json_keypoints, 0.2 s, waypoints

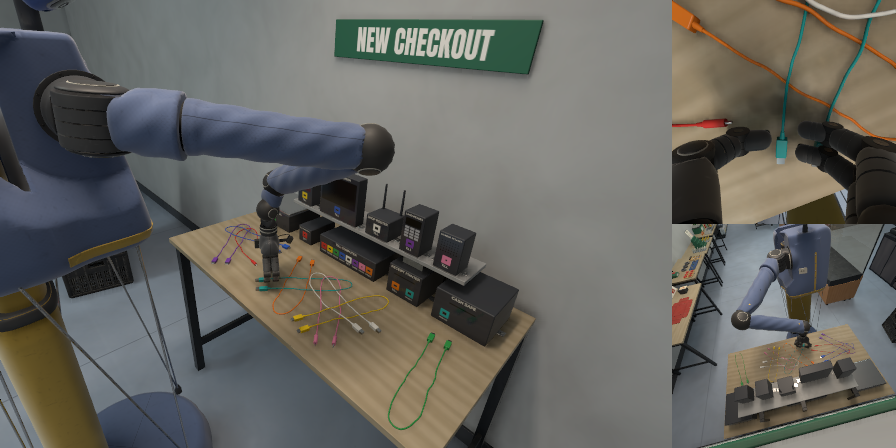R 524 -183 25, 1 0 -100, -55 -84 0, 28, tips 0 -26 159, 15 25 160, -15 25 160. Base. Camera -145 -1050 787, 68 58 -45, 67 -74 6
{"arm": {"points": [523.4, -182.9, 145.0, 537.4, -162.9, 25.0, 511.0, -203.3, 24.9], "thumb": [0.0, -26.1, 158.6], "index": [15.2, 24.7, 159.6], "middle": [-15.2, 24.7, 159.6]}, "base": [0.0, 0.0, 0.000]}

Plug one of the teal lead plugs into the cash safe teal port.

{"arm": {"points": [538.4, -193.0, 136.7, 550.3, -176.0, 16.7, 528.1, -210.7, 16.7], "thumb": [0.0, -23.2, 158.6], "index": [15.2, 19.8, 159.9], "middle": [-15.2, 19.8, 159.9]}, "base": [-0.2, 0.0, 0.000]}
